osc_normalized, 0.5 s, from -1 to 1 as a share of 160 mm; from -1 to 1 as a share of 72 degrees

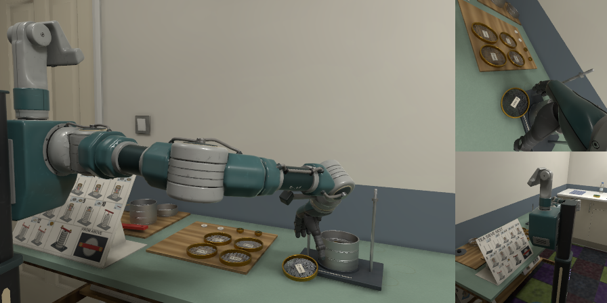R 244 -669 102, 11 -10 -99, 90 44 5, 96, tips 15 -16 121, 21 110 122, 3 110 123, -12 111 119, -28 105 102. Base. Camera -577 -657 416, 96 25 -10, 25 -97 2

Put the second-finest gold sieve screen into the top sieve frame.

[0.030, 0.101, -0.148, -0.035, -0.046, 0.264, -1.00, 0.000, 0.000, 0.000, 0.000, 0.000, 0.000, 0.000, 0.000, 0.000, 0.000, 0.000, 0.000, -0.003, 0.010, -0.004, 0.000, 0.000, 0.000]
